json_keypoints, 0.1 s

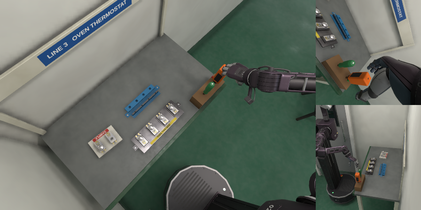R 446 -377 1098, -3 -37 -93, 99 10 -7, 64, tips 13 1 105, 17 78 106, 3 77 105, -11 78 102, -23 79 90. Base. Camera 450 136 1824, 18 -27 -95, -72 -69 6
{"arm": {"points": [450.4, -332.8, 1209.3, 405.0, -380.8, 1100.8, 488.0, -372.7, 1094.7], "thumb": [12.9, 1.3, 104.7], "index": [17.5, 77.9, 105.6], "middle": [2.8, 77.0, 105.4], "ring": [-10.9, 77.9, 102.1], "little": [-23.3, 79.2, 90.1]}, "base": [0.0, 0.0, 0.000]}

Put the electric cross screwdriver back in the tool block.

{"done": true}
